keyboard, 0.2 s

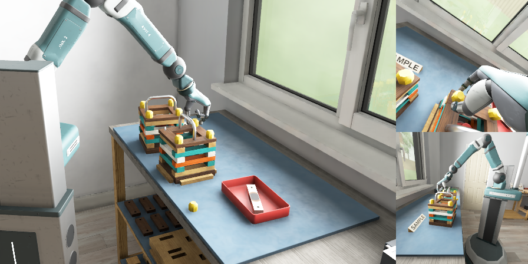R 7 540 1407, -14 98 12, 96 11 28, 18, tips 15 23 124, 15 68 126, 7 44 74. Base. Camera 714, 1 38 92, 100 -3 0

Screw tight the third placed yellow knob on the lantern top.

> a1 r1 w1 k11 q22 l6 z2 thumb 1 1 0 index 0 1 0
